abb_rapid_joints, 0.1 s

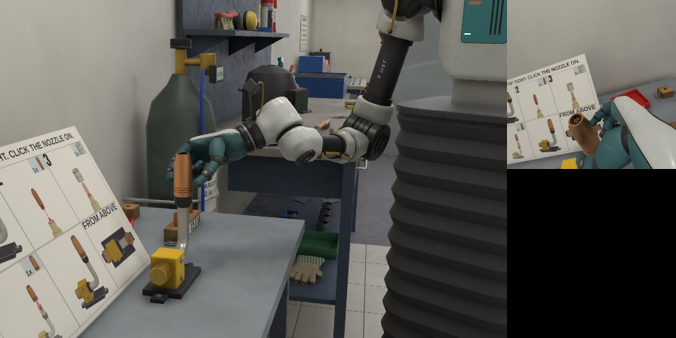R joints -7 16 108 -27 -52 117, 481 -379 1001, 81 14 -57, 17 -99 0, 30, tips 15 15 124, 15 78 125, 7 43 73, -10 40 62, -22 39 56. Torso joints 462. Base. Camera 1182 364 1256, -75 -62 -23, -64 77 2
MoveAbsJ [-7.4,16.4,108.0,-27.4,-52.3,117.3], vmax, fine, tool0;
g_MoveTo 30.5;
Set_thumb [15.1,15.2,124.0];
Set_index [15.1,78.0,125.2];
Set_middle [6.7,43.3,72.8];
Set_ring [-9.7,40.3,61.8];
Set_little [-21.7,39.1,55.6];
Set_torso [462.4];
Set_base [0.0,0.0,0.0];

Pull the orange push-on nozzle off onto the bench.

g_MoveTo 30.0;
Set_thumb [14.9,15.6,123.9];
Set_index [15.2,78.2,125.2];
Set_middle [6.7,43.3,73.1];
Set_ring [-9.7,40.5,64.6];
Set_little [-21.0,39.1,58.0];
Set_base [0.0,-0.1,0.0];
